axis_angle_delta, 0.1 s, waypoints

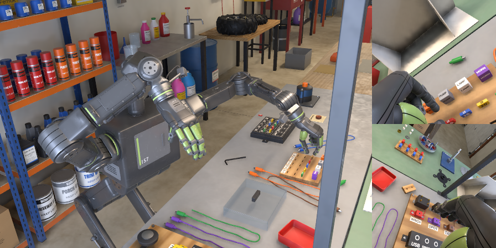R 422 -142 1184, 0 0 -100, 100 0 0, 96, tips 15 -12 123, 21 106 124, 4 106 125, -13 107 122, -28 104 102. L 508 448 928, 4 3 -100, -96 -27 -5, 4, tips 15 -33 124, 16 -61 125, 6 -43 74, -10 -40 66, -22 -40 59. Base. Camera 1055 -758 1676, -64 63 -44, 72 69 -5

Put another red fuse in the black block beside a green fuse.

right position: -0.1 0.0 0.0; rotation: 0.81 -0.58 0.02 0.1
left position: 0.0 0.1 -0.7; rotation: -0.19 -0.98 0.08 0.4; gripper: 0.4; thumb: 0.0 -0.2 0.0; index: 0.0 0.2 0.0; middle: 0.0 0.0 0.0; ring: 0.0 0.0 -0.1; little: 0.0 0.0 0.0
base: 0.0 0.0 0.0
